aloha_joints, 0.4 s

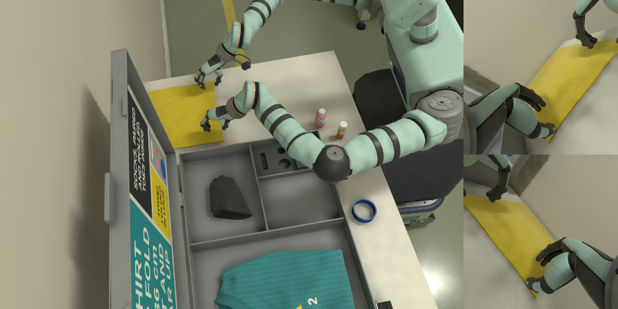R joints 99 52 -70 85 74 -69 72, 719 -105 36, 14 3 -99, 97 21 14, 33, tips 13 17 104, 18 63 105, 3 62 105. L joints 104 47 -75 86 73 -78 90, 707 70 37, 14 -2 -99, -99 6 -14, 34, tips 12 -16 105, 18 -63 105, 4 -63 106. Torso joints 96. Base. Camera 639 753 1024, 2 -51 -86, -99 8 -7
[1.814, 0.816, -1.314, 1.504, 1.279, -1.359, 1.576, 0.42, 0.012, -0.016, 0.105, 0.018, -0.063, 0.105, 0.004, -0.063, 0.106, 1.729, 0.904, -1.224, 1.486, 1.300, -1.202, 1.248, 0.41, 0.013, 0.017, 0.104, 0.018, 0.063, 0.105, 0.003, 0.062, 0.105, 0.096, 0.000, 0.000, 0.000]

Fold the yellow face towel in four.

[1.799, 0.792, -1.318, 1.464, 1.304, -1.351, 1.546, 0.40, 0.012, -0.017, 0.105, 0.018, -0.062, 0.105, 0.004, -0.062, 0.106, 1.717, 0.879, -1.231, 1.443, 1.329, -1.201, 1.216, 0.42, 0.013, 0.016, 0.104, 0.018, 0.062, 0.105, 0.003, 0.062, 0.105, 0.096, 0.000, 0.000, 0.001]
